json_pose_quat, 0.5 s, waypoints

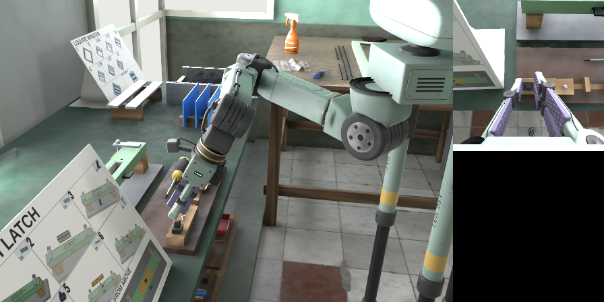R 661 78 896, 46 -10 -88, -21 -98 0, 22. Base. Camera 599 956 1419, -4 -91 -41, -100 4 1
{"arm": {"position": [0.661, 0.078, 0.896], "rotation": [0.027, 0.965, -0.101, 0.242], "gripper": 0.022}, "base": [0.000, 0.000, 0.000]}

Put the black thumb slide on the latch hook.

{"arm": {"position": [0.661, 0.079, 0.874], "rotation": [0.023, 0.965, -0.102, 0.242], "gripper": 0.021}}
